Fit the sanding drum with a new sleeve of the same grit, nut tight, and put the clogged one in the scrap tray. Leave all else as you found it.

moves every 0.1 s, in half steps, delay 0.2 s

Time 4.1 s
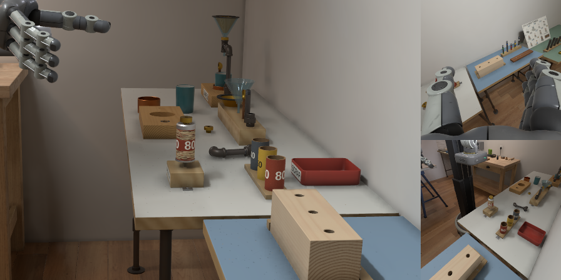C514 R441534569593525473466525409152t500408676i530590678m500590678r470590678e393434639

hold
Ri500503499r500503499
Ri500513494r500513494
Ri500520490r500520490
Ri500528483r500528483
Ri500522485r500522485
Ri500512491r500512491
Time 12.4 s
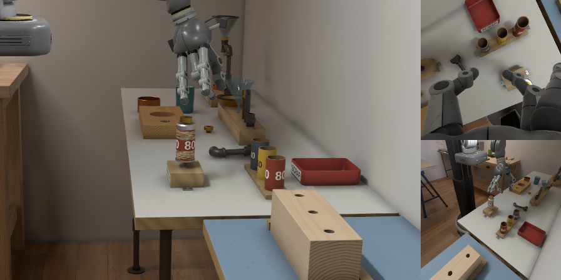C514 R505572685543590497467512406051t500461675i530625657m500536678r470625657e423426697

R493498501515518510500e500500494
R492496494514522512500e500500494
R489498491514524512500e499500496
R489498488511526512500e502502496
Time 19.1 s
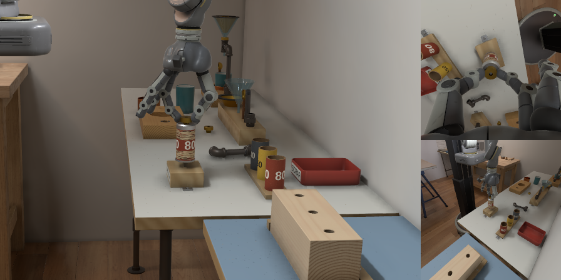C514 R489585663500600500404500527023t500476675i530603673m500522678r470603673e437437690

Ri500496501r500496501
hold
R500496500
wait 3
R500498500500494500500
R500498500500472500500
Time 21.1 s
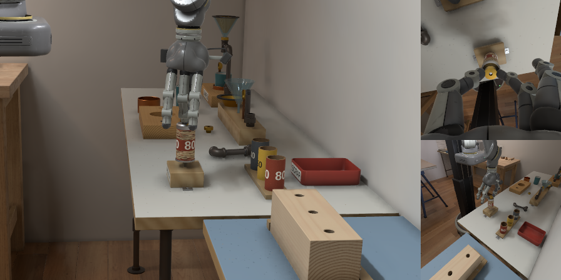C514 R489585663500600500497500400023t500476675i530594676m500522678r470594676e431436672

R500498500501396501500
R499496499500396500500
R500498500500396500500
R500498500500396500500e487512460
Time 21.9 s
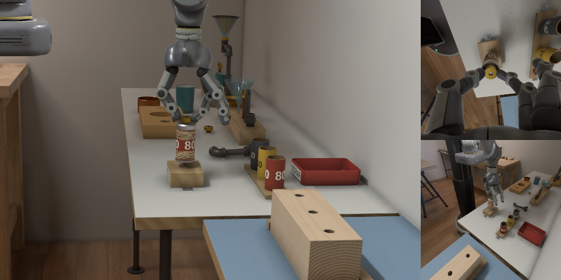C514 R489585663500600500600500503023t500476675i530594676m500522678r470594676e426440656

R500498500500396500500e489516464
R500498500500396500500
R500498500500396500500
R500498500500398500500
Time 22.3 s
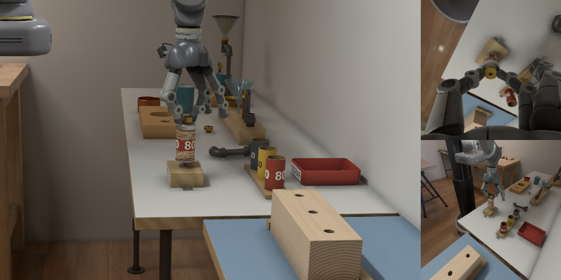C514 R489585663500600500567500574023t500476675i530594676m500522678r470594676e424443648

R500498500500400500500
R500498500500402500500e491518473
R501498499500402500500
R501498499500400500500
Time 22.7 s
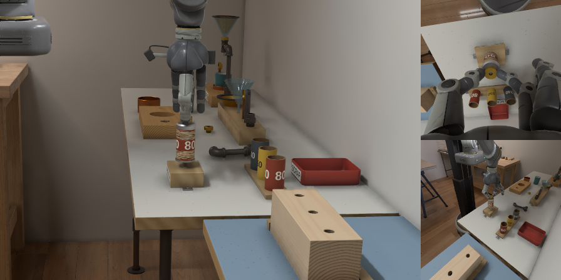C514 R489585663500600500493500600023t500476675i530594676m500522678r470594676e422446642

R500498500500400500500
R500498500500412500500e491514481
R500498500500430500500
R500498500500456500500
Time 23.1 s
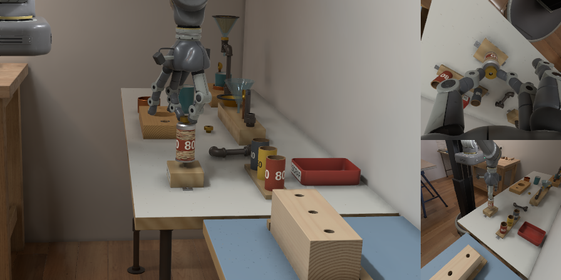C514 R489585663500600500426500567023t500476675i530594676m500522678r470594676e420449637

R500498500500482500500
hold
hold
Rt500511496m500481493
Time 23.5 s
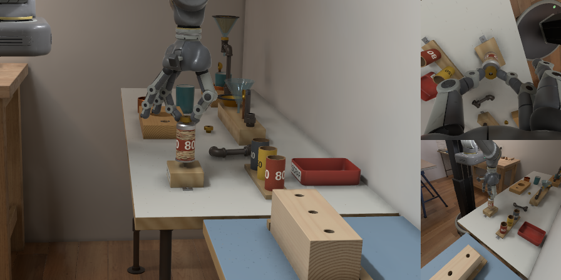C514 R489585663500600500407500536023t500476675i530594676m500522678r470594676e419451635

R500498500500506500500t500503499m500495499
R500498500500528500500t500499500m500501500
R500498500500552500500t500498500m500502500
R500498500500574500500t500497500m500503500e505490512
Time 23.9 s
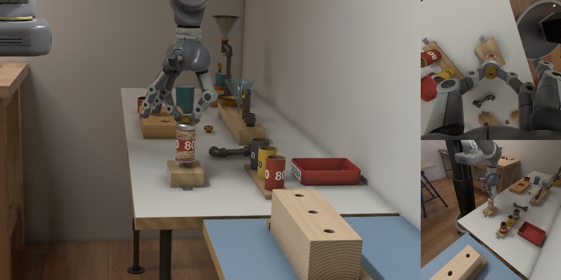C514 R489585663500600500409500541025t500475675i530594676m500523678r470594676e419451635

R500500500500590500500t500495500i500504498m500505499r500504498
R500500500500598500500t500494500i500515493m500505499r500515493
R500500500499600501500t500496501i500522488r500522488e508486523
R499500501499600501500i500519488m500502500r500519488
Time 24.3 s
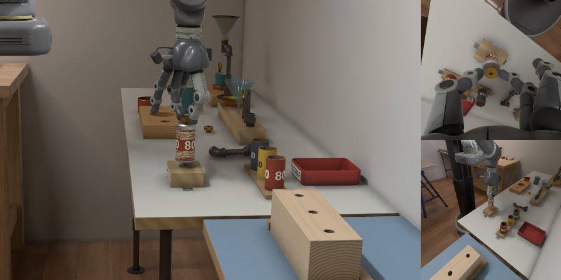C514 R489585663500600500448500586033t500471675i530596675m500527678r470596675e420448638

R499500501500600500500i500515489r500515489
R500498500500602500500i500510492r500510492
R499500499500602500500e508486523
R500500500500600500500i500504497r500504497
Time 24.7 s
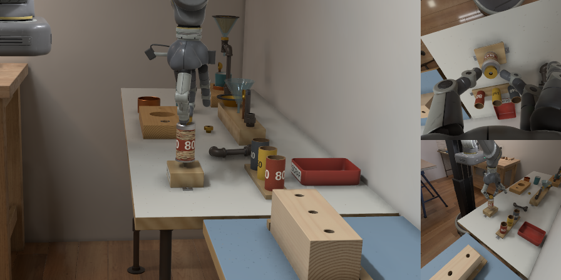C514 R489584663500600500524500597039t500468676i530619661m500530678r470619661e422445644

R500500500500600500500
R500500500500600500500
R500498500500600500500e506488527
R499500499500600500500
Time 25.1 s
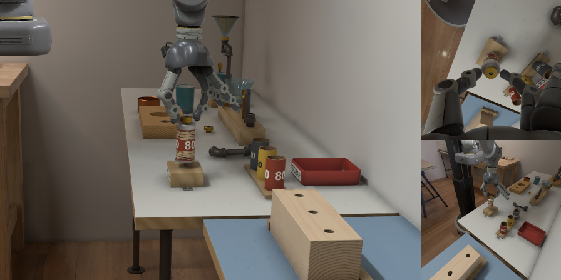C514 R489585663500600500586500551039t500468676i530625657m500530678r470625657e425442650

R500500500500600500500
R500500503500600500500
R499500501500600500500e509490530
R499498499500600500500
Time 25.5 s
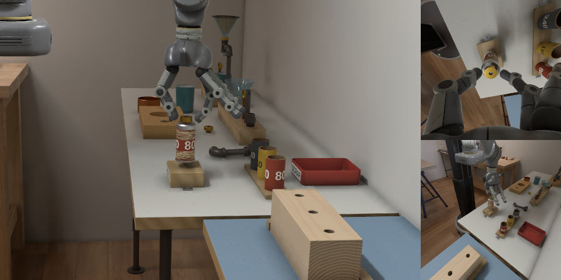C514 R489585663500600501597501475039t500468676i530625657m500530678r470625657e427439657

R499500499500600500500
R501500501500600500500e510494532
R501500501500600500500
R500498500500600500500
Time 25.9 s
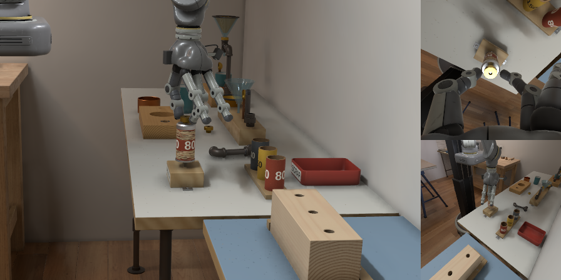C514 R489585663500600501551501414039t500468676i530625657m500530678r470625657e429437665

R499500501499600501500e510494534
R499500501499600501500
R500500500500600500500
R500500500500600500500
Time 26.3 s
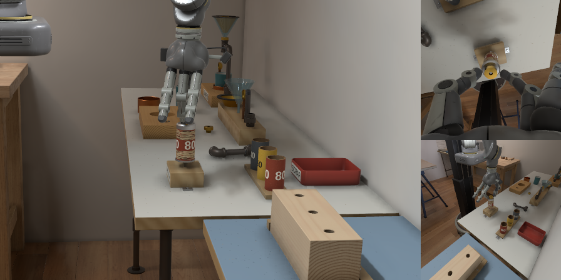C514 R489585663500600501475500403039t500468676i530625657m500530678r470625657e431436672

R500500500500600500500
R500500500497600500500e510500534
R500500500499598501500
R500500500500600500500
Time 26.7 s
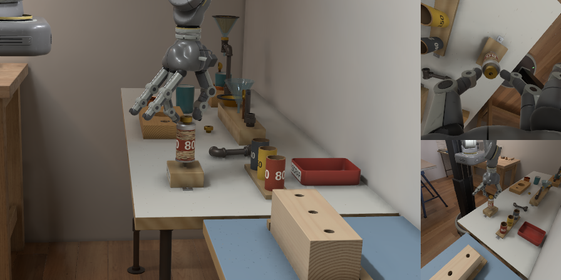C514 R489585663500600501414501450039t500468676i530625657m500530678r470625657e433435680

R500500500500600500500
R499500501500600500500
R500500500499598501500
R500500500499580501500e518514557
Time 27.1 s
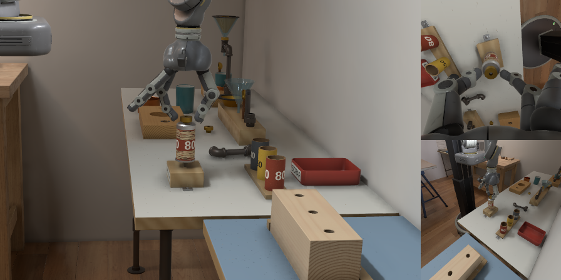C514 R489584663500600500403500526039t500468676i530625657m500530678r470625657e436436688

R500500500500562500500e523520577
R500500500500538500500e519520564
hold
R499500499500502500500
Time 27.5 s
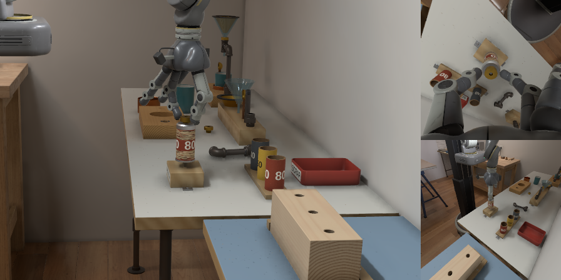C514 R489584663500600500433500574039t500468676i530625657m500530678r470625657e440439701

hold
Rt500502500m500499501
Rt500506500m500491501
R500500500500498500500m500496500e504504510
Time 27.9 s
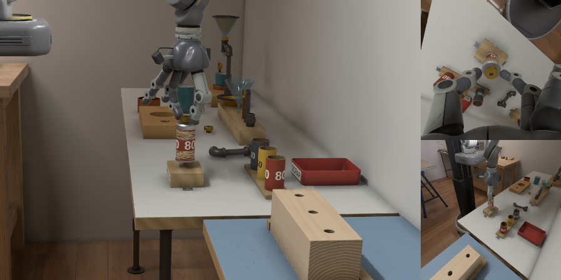C514 R489584663500600500435500576039t500468676i530625657m500530678r470625657e440440705

Rt500505500m500494500e504506516
Rt500501499m500498499
R500502500499498501500t500504499i500499501m500492498r500499501e502504511
R500502500500496500500t500508497i500495504m500486495r500495504e505506514
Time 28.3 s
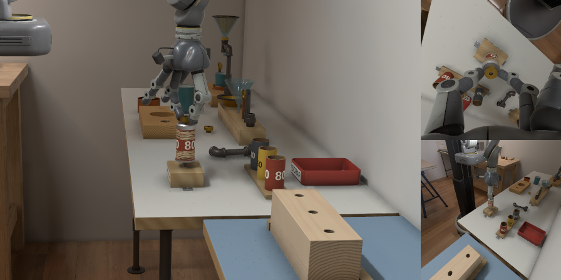C514 R489584663500600500435500576028t500474676i530625657m500525678r470625657e441441706

R500500500500480500500t500511496i500492507m500481493r500492507e505506517
R500500500500454500500i500492506m500483494r500492506e502504511
R500500500500426500500i500492506m500483494r500492506
R499500499500408500500t500510497i500492506r500492506
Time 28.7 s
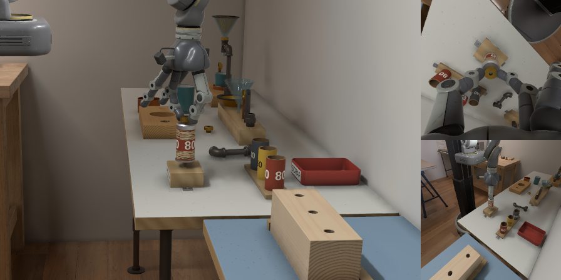C514 R489585663500600500426500567024t500475675i530620662m500522677r470619662e442442709

R500500500500398500500i500492505r500492505
R500498500500396500500i500492505r500492505
R500498500500396500500i500492505r500492505
R500500500501396499500i500492505r500492505
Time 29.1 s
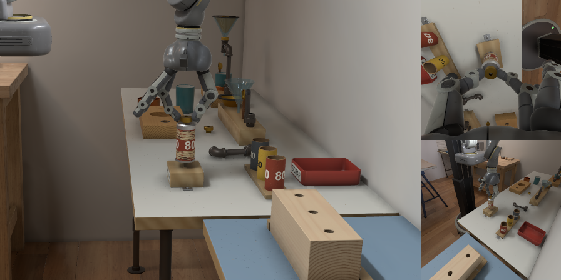C514 R489585663500600500400500501024t500475675i530609669m500522677r470609669e440440704

R500500500501396499500i500492504r500492504
R500498500500396500500
R500500500500396500500e488492454
R500500500500396500500i500496502r500496502
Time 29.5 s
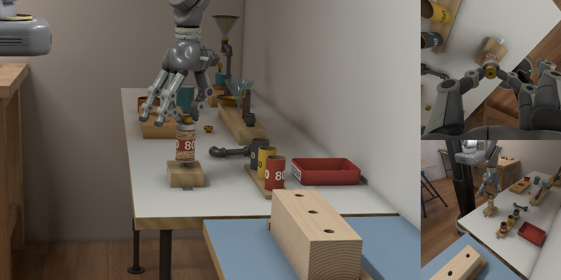C514 R489585663500600500431500428024t500475675i530600674m500522677r470600674e437437694

R500498500500396500500
R500500500500396500500
R500500500501396501500
R500498500501396501500
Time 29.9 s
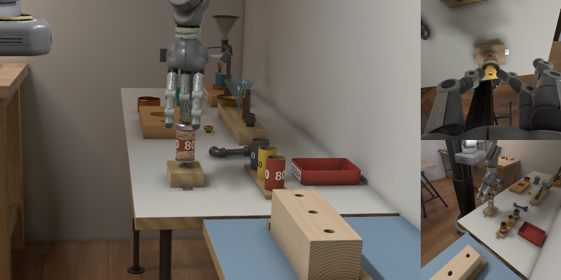C514 R489585663500600500505500400024t500475675i530595676m500522677r470595676e435435685

R499500501500396500500
R499500501500396500500
R499500501500396500500e486504456
R500500500500396500500
